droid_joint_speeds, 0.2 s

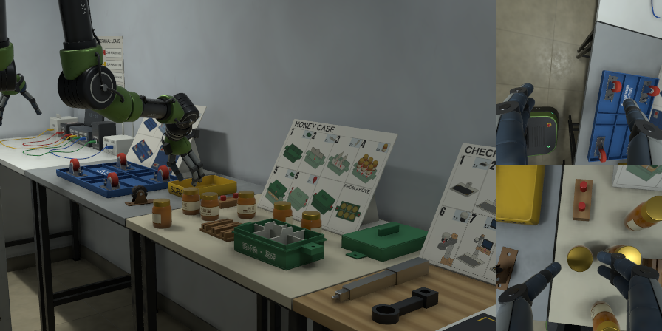R joints -15 1 82 41 -63 78, 512 -47 110, 34 3 -94, 11 -99 1, 53, tips 0 -36 146, 12 34 146, -12 34 147. L joints 75 10 92 46 -80 102, 302 691 248, 17 17 -97, 99 -2 17, 126, tips 0 75 145, 12 -74 147, -12 -74 147. Torso joints 788. Base. Camera -557 -1558 507, 64 74 -19, 76 -65 0

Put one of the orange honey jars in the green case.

[0.01, 0.09, -0.28, 0.07, 0.14, -0.15, 0.58, 0.000, 0.000, 0.000, 0.000, 0.000, 0.000, 0.000, 0.000, 0.000, 0.00, 0.00, 0.00, 0.00, 0.00, 0.00, 0.00, 0.000, 0.000, 0.000, 0.000, 0.000, 0.000, 0.000, 0.000, 0.000, 0.000, 0.000, 0.000, 0.00]
